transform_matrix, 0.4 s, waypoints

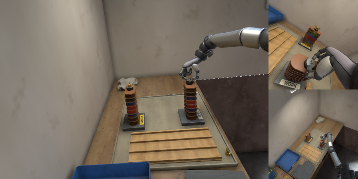R 309 -691 217, 17 18 -97, 71 -70 0, 14, tips 14 20 91, 15 55 93, 5 37 54, -8 36 48. Base. Camera 972 131 622, -38 -84 -38, -89 45 -11
matrix: 0.678 0.714 0.175 0.309 0.691 -0.701 0.178 -0.691 0.250 0.000 -0.968 0.217; gripper: 0.014; thumb: 0.014 0.020 0.091; index: 0.015 0.055 0.093; middle: 0.005 0.037 0.054; ring: -0.008 0.036 0.048
base: 0.000 0.000 0.000

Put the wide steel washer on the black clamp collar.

matrix: 0.679 0.713 0.174 0.309 0.691 -0.701 0.178 -0.691 0.249 0.000 -0.968 0.214; gripper: 0.000; thumb: 0.014 0.022 0.090; index: 0.016 0.050 0.090
